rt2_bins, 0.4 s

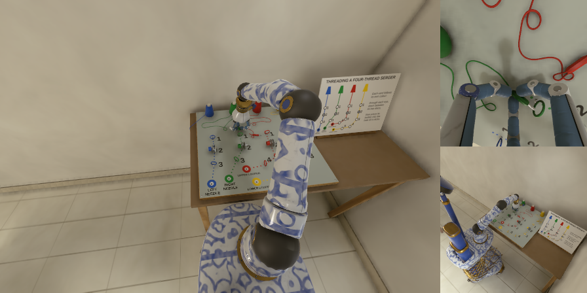R 637 -33 795, 12 1 -99, -99 -4 -12, 10, tips 0 -12 131, 12 6 132, -12 6 132. Base. Head -7 51. Camera 15 142 1430, 62 -7 -78, -11 -99 0

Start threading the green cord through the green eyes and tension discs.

0 128 128 128 128 128 128 242 128 128 128 128 128 128 128 128 128 128 128 128 128 128
